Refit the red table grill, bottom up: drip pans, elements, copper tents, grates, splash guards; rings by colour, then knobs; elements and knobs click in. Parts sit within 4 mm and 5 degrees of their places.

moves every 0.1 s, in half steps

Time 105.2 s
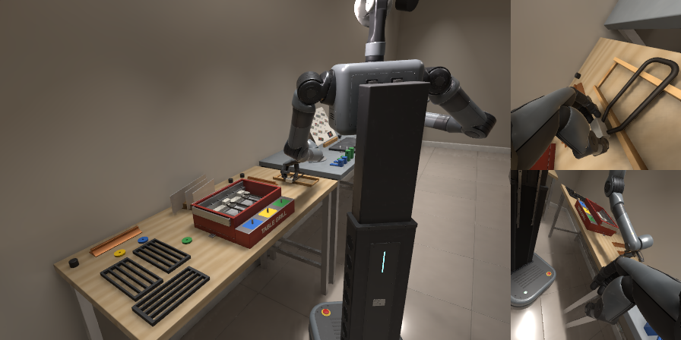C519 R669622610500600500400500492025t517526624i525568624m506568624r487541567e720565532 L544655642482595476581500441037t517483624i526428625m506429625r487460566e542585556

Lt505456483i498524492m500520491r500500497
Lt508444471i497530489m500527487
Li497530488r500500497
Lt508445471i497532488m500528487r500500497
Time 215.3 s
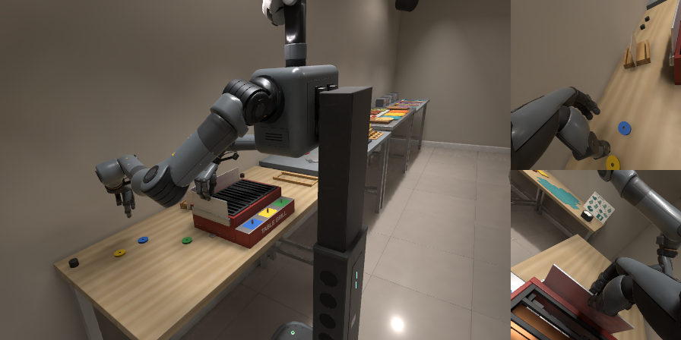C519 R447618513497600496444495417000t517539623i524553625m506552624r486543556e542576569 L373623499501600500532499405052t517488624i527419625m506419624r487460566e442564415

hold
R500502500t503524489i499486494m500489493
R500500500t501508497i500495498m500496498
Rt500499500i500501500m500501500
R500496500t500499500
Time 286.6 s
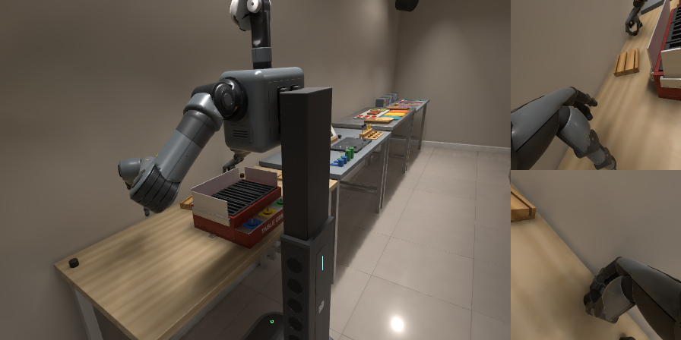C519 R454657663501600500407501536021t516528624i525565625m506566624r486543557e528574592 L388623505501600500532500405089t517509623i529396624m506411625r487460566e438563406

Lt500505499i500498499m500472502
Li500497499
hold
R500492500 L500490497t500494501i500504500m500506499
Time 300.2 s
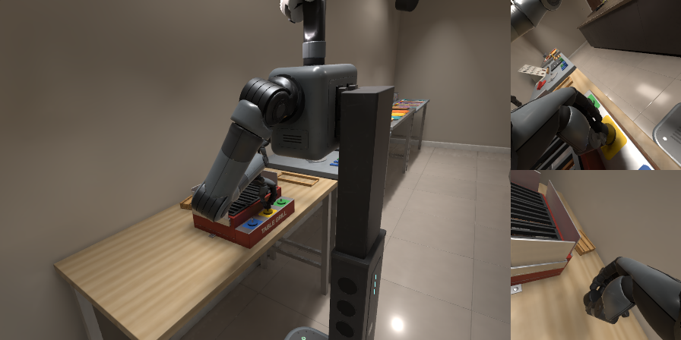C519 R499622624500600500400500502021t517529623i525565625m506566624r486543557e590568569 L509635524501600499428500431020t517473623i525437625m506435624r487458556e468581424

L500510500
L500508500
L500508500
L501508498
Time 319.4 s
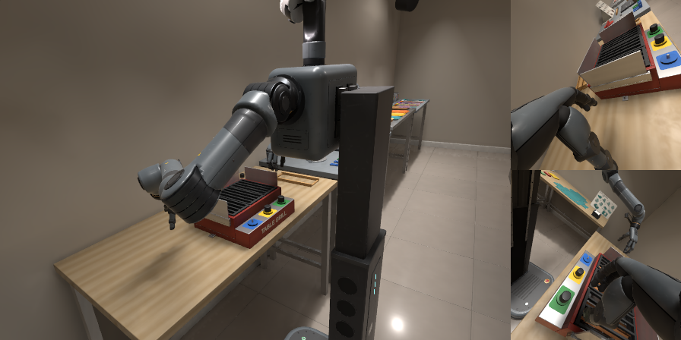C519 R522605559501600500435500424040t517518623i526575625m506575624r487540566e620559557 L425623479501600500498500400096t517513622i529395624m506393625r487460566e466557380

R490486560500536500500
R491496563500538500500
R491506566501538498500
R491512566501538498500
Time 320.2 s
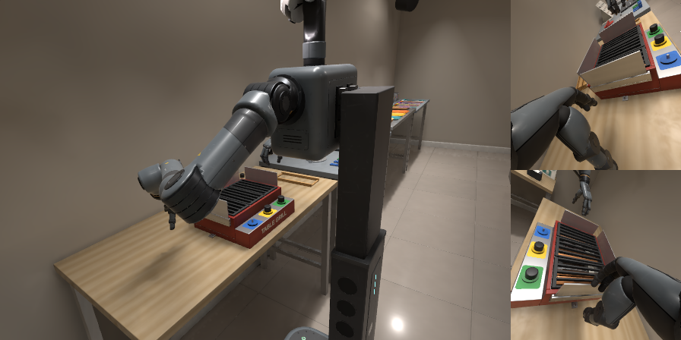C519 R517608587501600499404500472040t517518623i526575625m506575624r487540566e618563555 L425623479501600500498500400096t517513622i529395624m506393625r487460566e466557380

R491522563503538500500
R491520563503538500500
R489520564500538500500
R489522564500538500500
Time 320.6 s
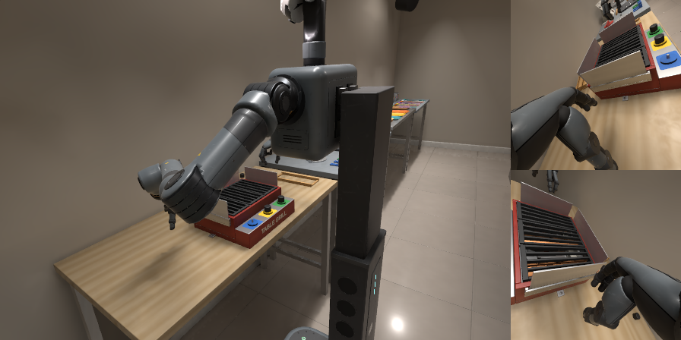C519 R515612599501600499400501497040t517518623i526575625m506575624r487540566e614566555 L425623479501600500498500400096t517513622i529395624m506393625r487460566e466557380

R489520564502538501500
R491520563503540500500
R491520563503540500500
R491520563502538501500
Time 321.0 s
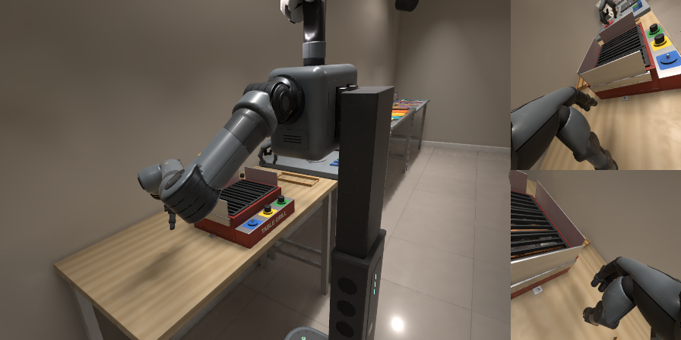C519 R513617615500600499404501529040t517518623i526575625m506575624r487540566e608570556 L425623479501600500498500400096t517513622i529395624m506393625r487460566e466557380

R489522564500538500500
R489522564501538498500
R489522564503538500500
R491520563503538500500
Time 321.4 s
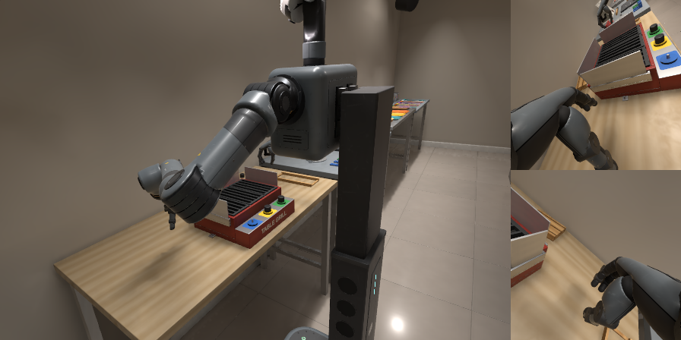C519 R511622629500600499416501555040t517518623i526575625m506575624r487540566e600575557 L425623479501600500498500400096t517513622i529395624m506393625r487460566e466557380

R491520563503540500500
R489520564501540498500
R489522564500538500500
R489524564503538500500
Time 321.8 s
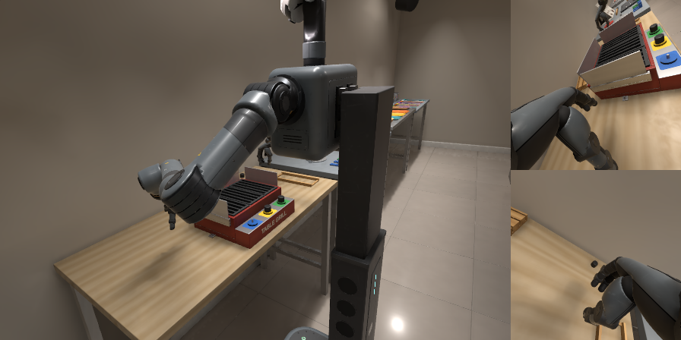C519 R509626642500600499435501576040t517518623i526575625m506575624r487540566e588577559 L425623479501600500498500400096t517513622i529395624m506393625r487460566e466557380

R490530560503536500500
R491538556501534498500
R494552545501530498500
R495564536503524500500
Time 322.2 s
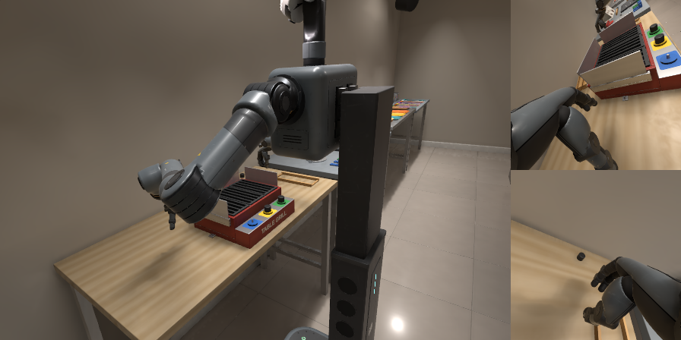C519 R507636653501600499455501589040t517518623i526575625m506575624r487540566e575578562 L425623479501600500498500400096t517513622i529395624m506393625r487460566e466557380

R496566522502514501500
R499558512500506500500
R500536503
hold
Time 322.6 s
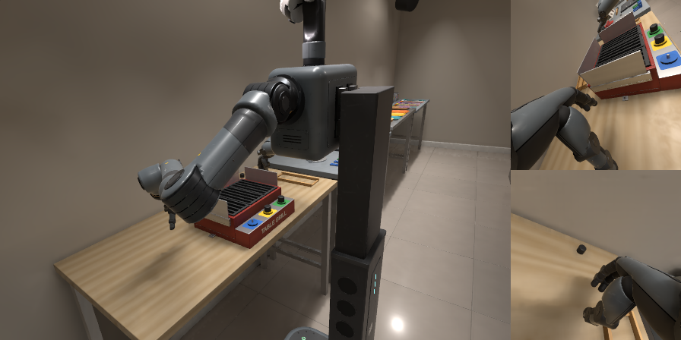C519 R506646656501600499460501591040t517518623i526575625m506575624r487540566e567577563 L425623479501600500498500400096t517513622i529395624m506393625r487460566e466557380

hold
hold
hold
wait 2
B505500500
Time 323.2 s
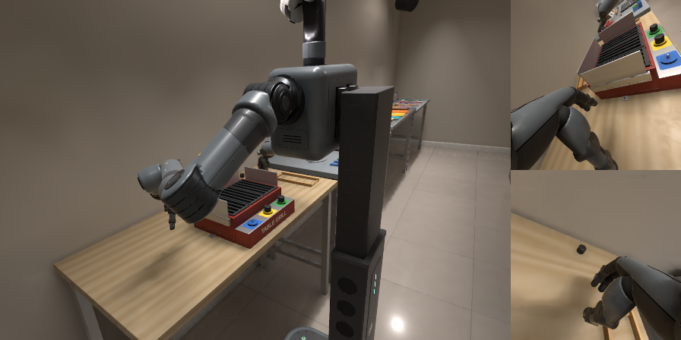C519 R507646656501600499459501591040t517518623i526575625m506575624r487540566e567577563 L425623479501600500498500400096t517513622i529395624m506393625r487460566e466557380

B515500500
B529500500
B542500500
B553500499
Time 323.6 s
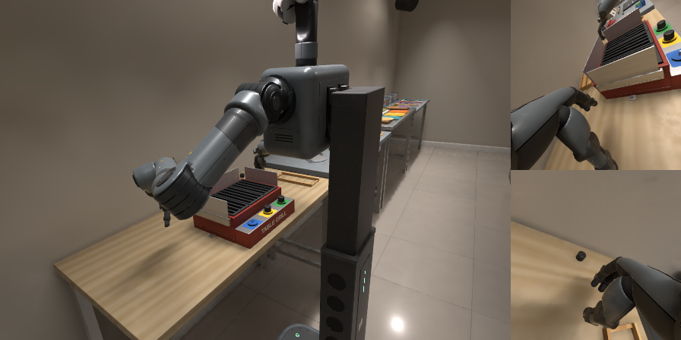C519 R499645662500600500459500591040t517518623i526575625m506575624r487540566e558577569 L417622484501600501498501400096t517513622i529395624m506393625r487460566e457557387

B558500499
B558500499
B555500500
B547500500
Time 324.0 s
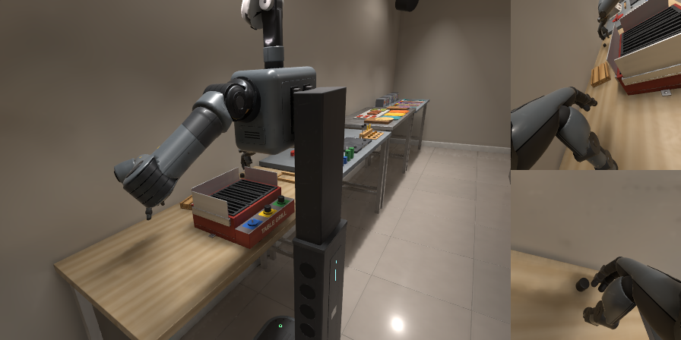C519 R478646677501600499460501591040t517518623i526575625m506575624r487540566e538577583 L395623500502600500498500400096t517513622i529395624m506393625r487460566e437557401

B535500500
B522500500
R507496498502500501500
R508494496
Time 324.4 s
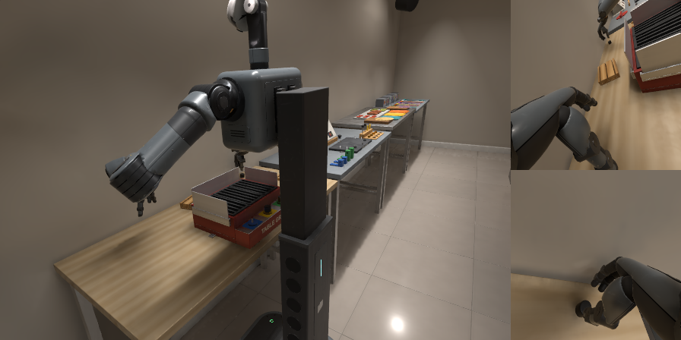C519 R469646684501600499460501591040t517518623i526575625m506575624r487540566e530577590 L386623507502600500498500400096t517513622i529395624m506393625r487460566e428557408

hold
hold
hold
hold
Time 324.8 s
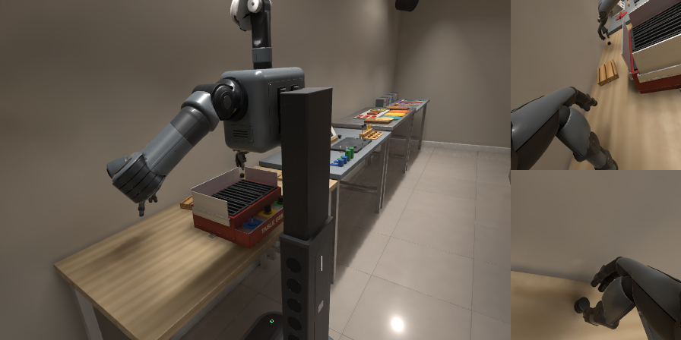C519 R470645683500600500460500591040t517518623i526575625m506575624r487540566e530577589 L388623506501600500498500400096t517513622i529395624m506393625r487460566e429557407

hold
hold
hold
hold
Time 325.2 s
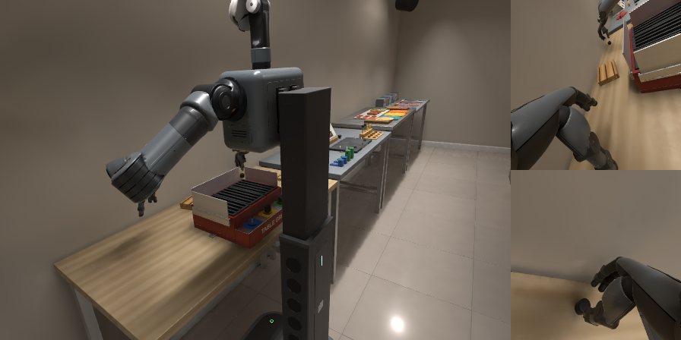C519 R470646683500600500460500591040t517518623i526575625m506575624r487540566e530577589 L388623506501600500498500400096t517513622i529395624m506393625r487460566e429557407

hold
hold
hold
hold
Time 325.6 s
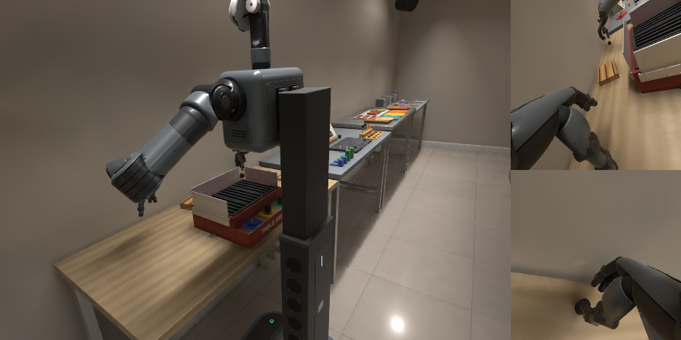C519 R470646683500600500460500591040t517518623i526575625m506575624r487540566e530577589 L387623506501600500498500400096t517513622i529395624m506393625r487460566e429557407

hold
hold
hold
hold
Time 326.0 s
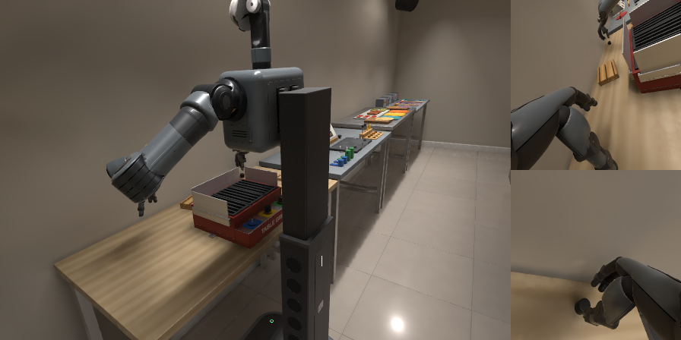C519 R470646683500600500460500591040t517518623i526575625m506575624r487540566e530577589 L388623506501600500498500400096t517513622i529395624m506393625r487460566e429557407

hold
hold
hold
R506518499
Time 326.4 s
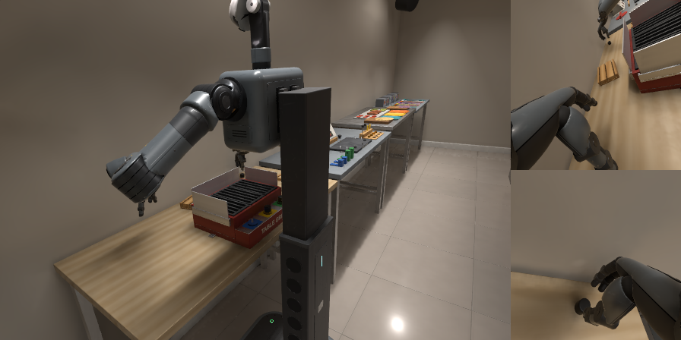C519 R470646683500600500460500591040t517518623i526575625m506575624r487540566e530577589 L388623506501600500498500400096t517513622i529395624m506393625r487460566e429557407

R508536499
R507542498500502500500
R503536500t500502500i500497500m500498500
R500530500t500504500i499495500m500496500
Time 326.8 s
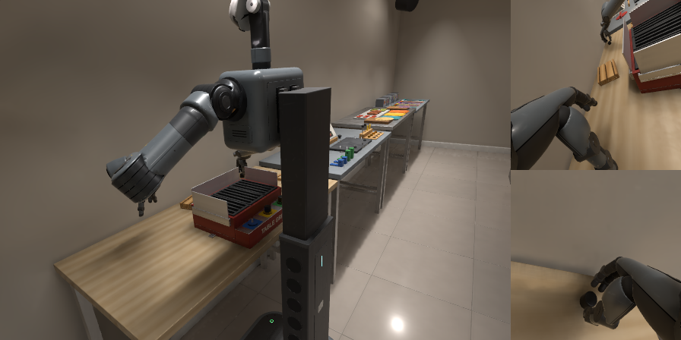C519 R471654683500600500460500592038t517519623i526573625m506574624r487540566e527577589 L387623506501600500498500400096t517513622i529395624m506393625r487460566e429557407

R500522500t500504500i499495500m500496500
R501512498t500504500i499495500m500496500
Rt500503500i499494500m500496500
Rt500503500i499494500m500496500
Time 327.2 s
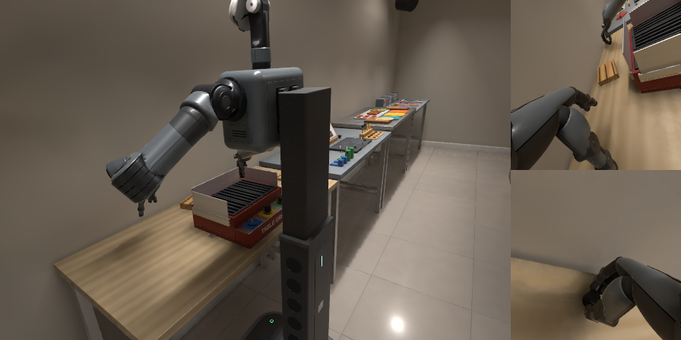C519 R471657683500600500460500592028t517524623i525566625m506569624r487540566e525577590 L387623506501600500498500400096t517513622i529395624m506393625r487460566e429557407

R500500500t500503500i499494499m500496500
Rt500503500i499494499m500496500
Rt500499500i500499500m500496500
Rm500496500
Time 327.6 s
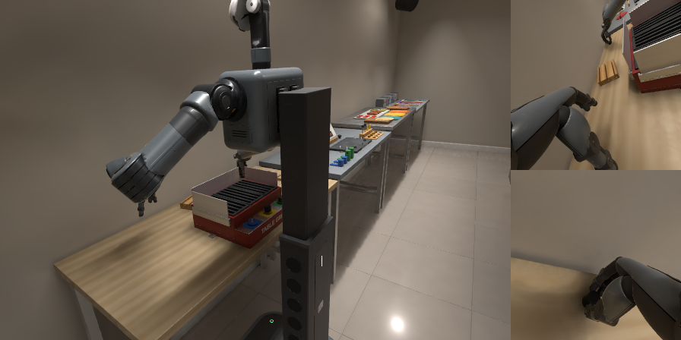C519 R471657683500600500460500592024t517523623i525564625m506564624r487540566e525577590 L387623506501600500498500400096t517513622i529395624m506393625r487460566e429557407

Rm500496500
Rm500495500
Rt500505499i500497499m500499499
Rt501512498i500494498m500498498r500500498
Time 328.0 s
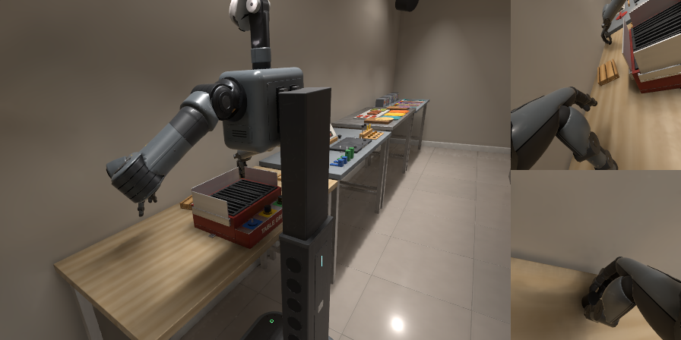C519 R471657683500600500460500592023t517523623i525563625m506562624r487540566e525577590 L388623506501600500498500400096t517513622i529395624m506393625r487460566e429557407

Rt501517496i499492497m500496497r500500497
Rt501514497i499494498
Rt501510498m500496499r500500497
Rr500500497
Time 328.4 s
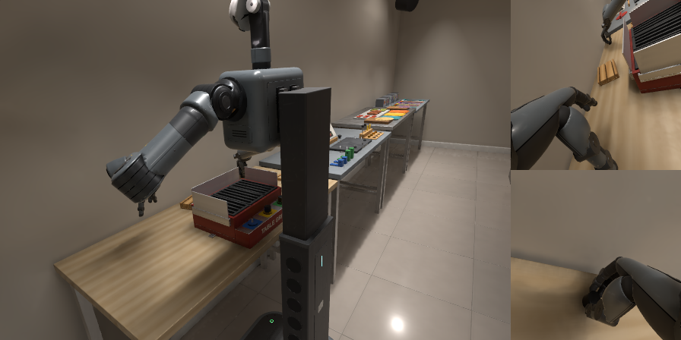C519 R471657683500600500460500592021t516525623i525562624m506563624r487540563e525577590 L387623506501600500498500400096t517513622i529395624m506393625r487460566e429557407

hold
Rm500495498r500500497
hold
hold
Ri500495499r500501498
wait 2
Rr500501499
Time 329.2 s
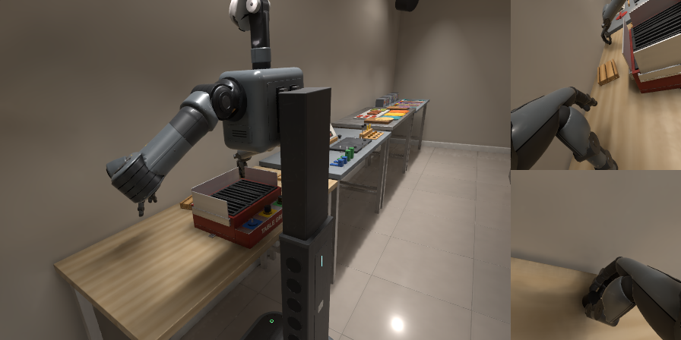C519 R471657683500600500460500592021t516525623i525562625m506563624r487541558e525577590 L387623506501600500498500400096t517513622i529395624m506393625r487460566e429557407

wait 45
Rt502510498i499494498r500501499
hold
hold
hold
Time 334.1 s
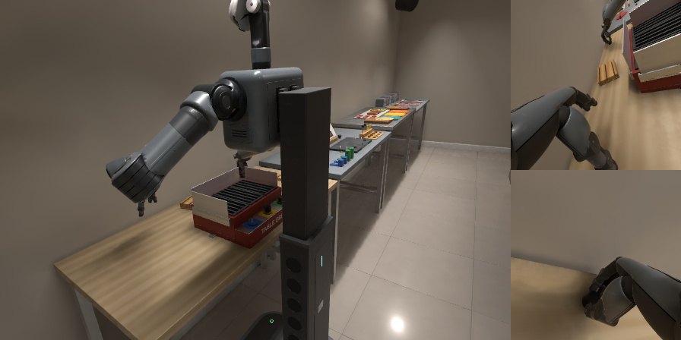C519 R471657683500600500460500592021t517525623i525562624m506562624r486543556e525577590 L387623506501600500498500400096t517513622i529395624m506393625r487460566e429557407

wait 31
Rt500510498m500496499
hold
hold
hold
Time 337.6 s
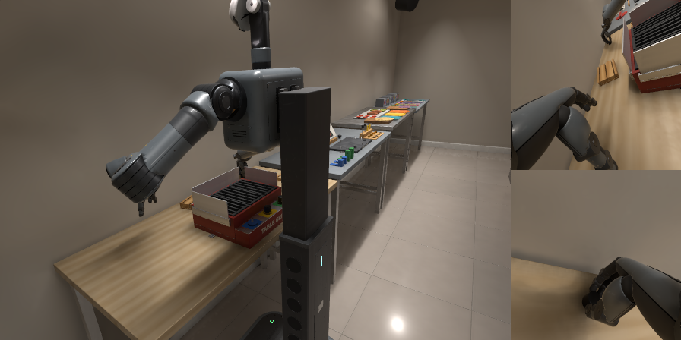C519 R471657683500600500460500592021t516525623i525562624m506563624r486543556e525577590 L387623506501600500498500400096t517513622i529395624m506393625r487460566e429557407

hold
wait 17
R500486500
R503468500500498500500
R516446492500492500500
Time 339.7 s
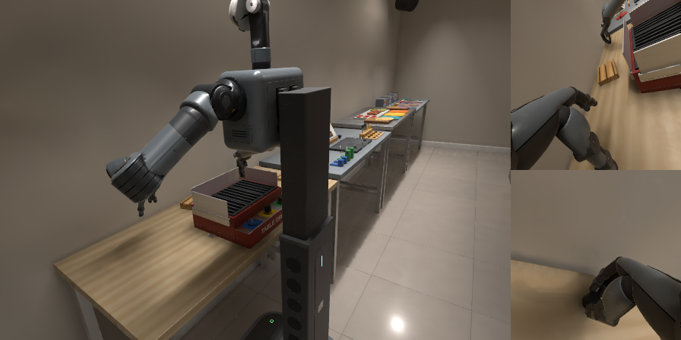C519 R471655683501600500460500592021t516525623i525562624m506563624r486543556e527577589 L387623506501600500498500400096t517513622i529395624m506393625r487460566e429557407

R532434481500486500500
R546436472500476500500t502511498m500495498
R555448463500468500500t502513497m500494497
R550458460499464502500t503514497i499493498
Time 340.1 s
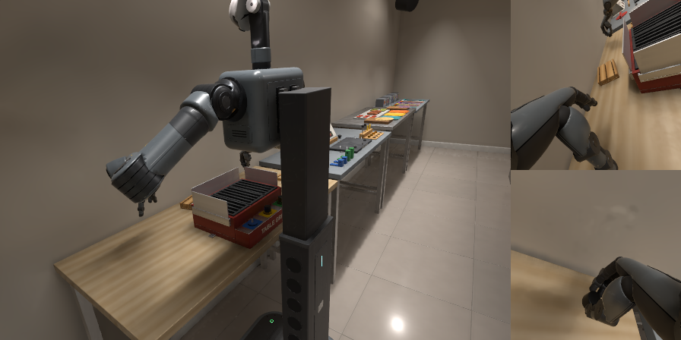C519 R480641677501600501446500584021t516525623i525562624m506562624r486543556e546579586 L388623506501600500498500400096t517513622i529395624m506393625r487460566e429557408

R539464461499464502500t502515496m500493497
R525468464500464500500m500494498
R513468465498464499500
R502466467497464500500
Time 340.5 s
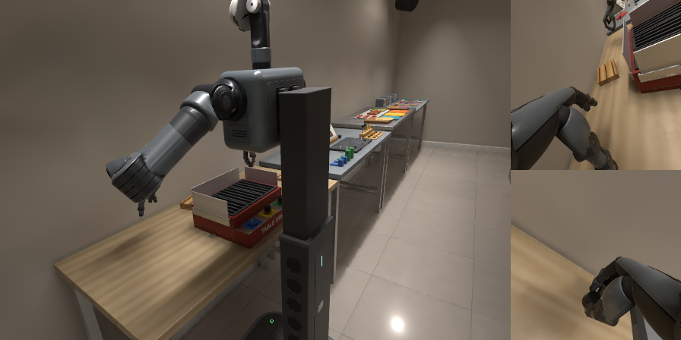C519 R486634669501600501426500567021t517525623i525563625m506562624r486543556e561574585 L388623506501600500498500400096t517513622i529395624m506393625r487460566e429557408

R490466470497464500500
R476468472500464500500
R465468474500464500500t501512498m500494498
R451468476499464502500t501510498i500494498m500495498
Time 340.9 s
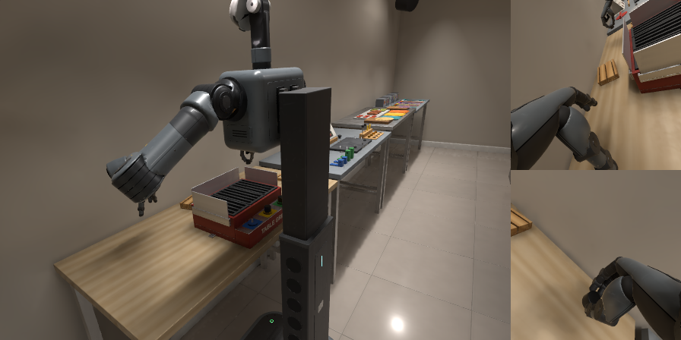C519 R482627663501600501411500545021t517525623i525563625m506562624r486543556e565569589 L388623506501600500498500400096t517513622i529395624m506393625r487460566e429557408

R441474479497464500500t501512497i499493498m500494497
R440492483498470499500t501510498i500495499m500496498
R447512488500476500500i500494498
R464530491499484502500
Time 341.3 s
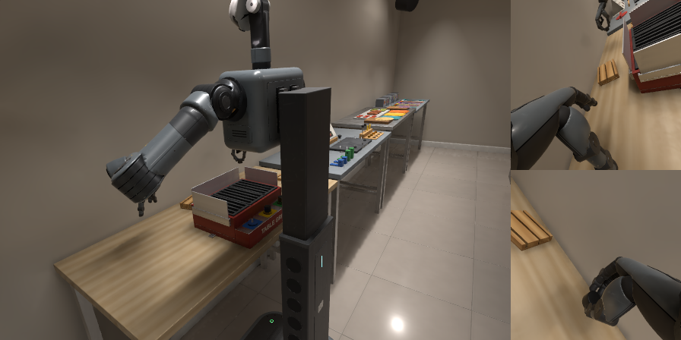C519 R471624659501600500403501525021t517525623i525563625m506562624r486543556e558568595 L387623506501600500498500400096t517513622i529395624m506393625r487460566e429557407

R482536497
R496526499500498500500i500495499
hold
hold
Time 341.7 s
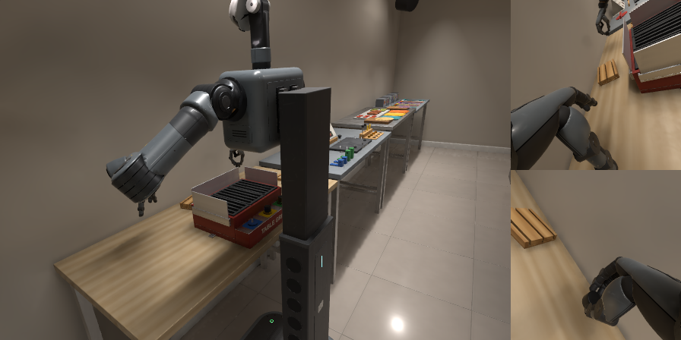C519 R467630658500600500402501520021t517525623i525563625m506562624r486543556e554569595 L388623506501600500498500400096t517513622i529395624m506393625r487460566e429557407

hold
hold
hold
R500500500
B497500500
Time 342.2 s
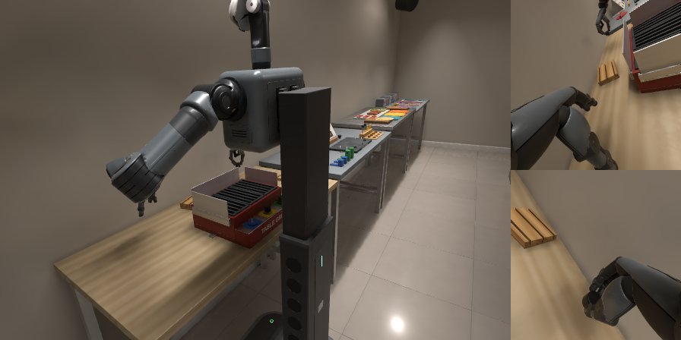C519 R467630658500600500402501520021t517525623i525563625m506562624r486543556e554569595 L387623506501600500498500400096t517513622i529395624m506393625r487460566e429557407

B487500500
B473500500
B459500500
B449500500
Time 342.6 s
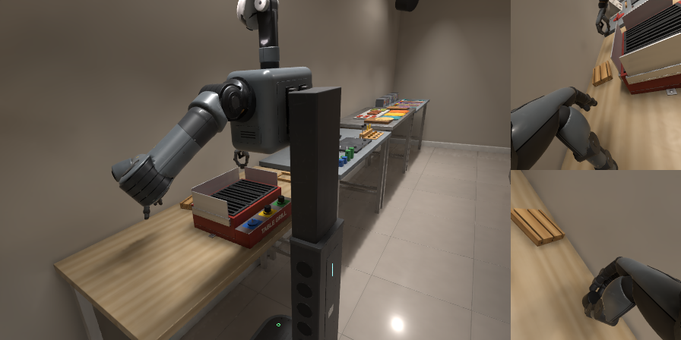C519 R477631651501600499402501520021t517525623i525563625m506562624r486543556e563569589 L397623499502600500498500400096t517513622i529395624m506393625r487460566e437557402

B441500500
R505496496502500501500 B438500501
B439500501
R496502502 B444500500
